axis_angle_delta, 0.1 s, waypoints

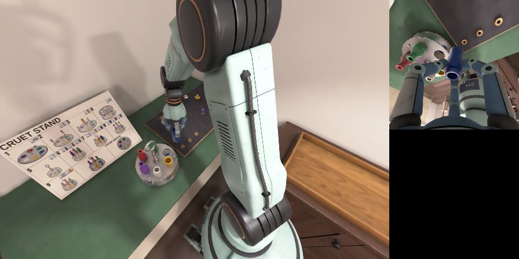R 365 -113 961, -8 16 -98, -90 -43 1, 30, tips 0 -23 146, 19 12 146, -21 13 146. Base. Camera 23 153 1504, 41 -47 -78, -76 -65 0

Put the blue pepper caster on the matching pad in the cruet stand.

position: 0.3 5.1 -0.2; rotation: 0.03 -0.04 -1.00 10.5; gripper: 1.6; thumb: 0.0 1.7 -0.8; index: -1.7 -1.3 -1.0; middle: 1.8 -1.2 -0.9
base: 0.0 0.0 0.0
